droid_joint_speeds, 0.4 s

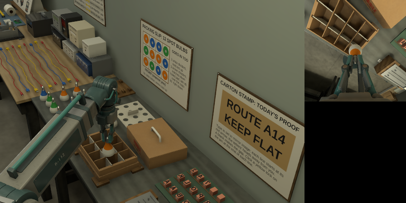R joints 8 102 31 26 0 -102 -7, 551 -67 999, 0 0 -100, 0 -100 0, 12. Torso joints 627. Base. Camera -488 -583 1868, 81 26 -52, 32 -95 2

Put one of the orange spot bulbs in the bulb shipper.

[-0.03, 0.00, -0.011, -0.011, 0.00, 0.00, 0.60, 1.00, 0.000, 0.000, 0.000, 0.000]
